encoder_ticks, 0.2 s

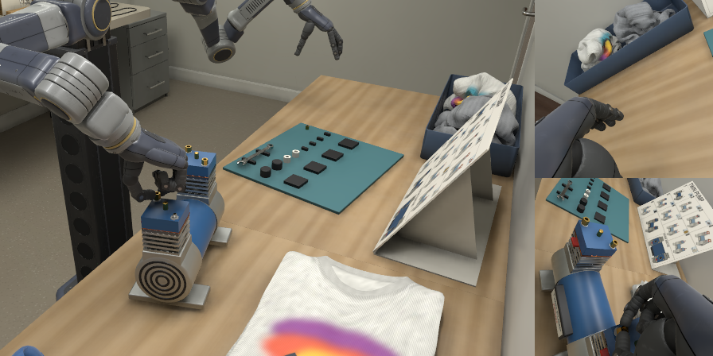R joints 84 86 -82 68 119 -86 -75, 429 -469 977, 0 0 -100, 50 86 0, 0, tips 17 35 107, 19 56 108, 7 45 69, -10 42 62, -21 41 56. L joints 93 47 -51 116 50 -98 5, 374 447 975, 0 0 -100, -97 -26 0, 96, tips 15 12 123, 21 -106 124, 4 -106 125, -13 -107 122, -28 -104 102. Torso joints 556. Base. Camera 857 -1070 1425, -33 81 -49, 91 40 5
3002,3027,1113,2823,3405,1064,1190,0,17,35,107,19,56,108,7,45,69,-10,42,62,-21,41,56,3103,2579,1464,3366,2612,933,2103,96,15,12,123,21,-106,124,4,-106,125,-13,-107,122,-28,-104,102,556,0,0,2048

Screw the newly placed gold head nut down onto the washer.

3003,3027,1113,2825,3404,1065,1191,0,19,38,105,19,54,107,7,45,68,-10,42,62,-21,41,56,3103,2579,1464,3366,2612,933,2103,96,15,12,123,21,-106,124,4,-106,125,-13,-107,122,-28,-104,102,556,0,0,2048
